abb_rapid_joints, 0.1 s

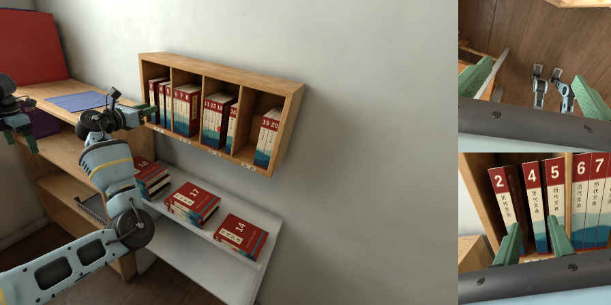R joints 102 15 -47 96 -11 -77 47, 724 -130 389, 99 -14 0, -14 -99 9, 36. L joints 133 48 -83 103 101 -103 56, 505 249 222, 0 0 -100, 0 -100 0, 110. Torso joints 333. Base. Camera 128 -628 685, 82 25 -52, 36 -93 12
T_ROB_R: MoveAbsJ [101.6,15.2,-46.7,95.7,-10.7,-77.1,46.5], vmax, fine, tool0;
T_ROB_R: g_MoveTo 36.1;
T_ROB_L: MoveAbsJ [133.1,48.2,-83.0,102.9,100.8,-103.1,56.3], vmax, fine, tool0;
T_ROB_L: g_MoveTo 110.0;
Set_torso [332.8];
Set_base [0.0,0.0,0.0];

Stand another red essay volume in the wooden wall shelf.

T_ROB_R: MoveAbsJ [97.9,17.0,-54.9,102.6,-15.5,-81.1,41.6], vmax, fine, tool0;
Set_base [0.0,-0.1,0.0];
